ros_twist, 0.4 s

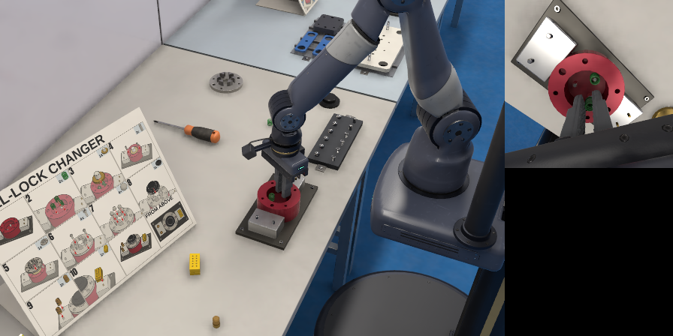R 366 187 64, 0 0 -100, 86 -51 0, 12. Base. Camera 5 1190 1069, 30 -69 -66, -91 -40 0

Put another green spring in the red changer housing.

twist: {linear: {x: 0.001, y: 0.000, z: -0.022}, angular: {x: 0.00, y: 0.00, z: 0.00}}
gripper: {position: 0.010}
cmd_vel: {linear: {x: 0.000, y: 0.000}, angular: {z: 0.000}}
